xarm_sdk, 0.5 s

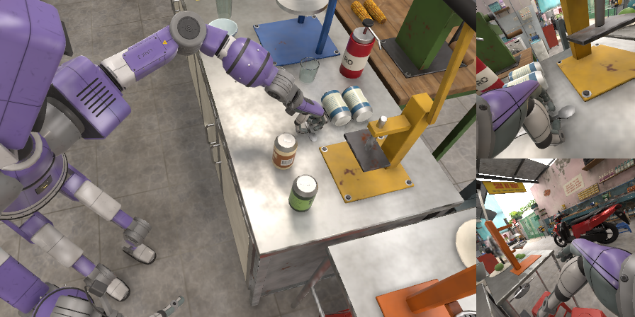R 584 -85 966, 47 73 -50, 88 -46 14, 96, tips 15 -12 123, 21 106 124, 4 106 125, -13 107 122. L 565 591 821, 15 -15 -98, -70 -72 0, 11, tips 17 -29 106, 18 -65 107, 6 -43 74, -10 -40 66. Camera 703 -108 1694, -28 47 -84, 86 51 0
right.set_servo_cartesian([583.9, -84.8, 965.7, 163.9, -58.6, 76.1])
right.set_gripper_position(850)
right.move_thumb(14.9, -12.0, 123.1)
right.move_index(21.1, 105.6, 124.2)
right.move_middle(3.9, 106.3, 125.3)
right.move_ring(-12.5, 106.7, 121.6)
left.set_servo_cartesian([564.7, 590.7, 821.0, -180.0, -12.1, -44.1])
left.set_gripper_position(94)
left.move_thumb(17.4, -28.6, 106.3)
left.move_index(17.7, -65.3, 107.3)
left.move_middle(6.1, -43.3, 74.3)
left.move_ring(-9.9, -40.2, 66.4)

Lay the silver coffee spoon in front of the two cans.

right.set_servo_cartesian([583.8, -84.8, 965.7, 163.9, -58.6, 76.1])
left.set_servo_cartesian([564.6, 590.7, 818.4, -180.1, -12.1, -44.0])
left.set_gripper_position(45)
left.move_thumb(17.4, -33.3, 106.3)
left.move_index(17.6, -61.6, 107.3)
left.move_middle(6.1, -43.4, 75.0)
left.move_ring(-9.9, -40.2, 67.1)
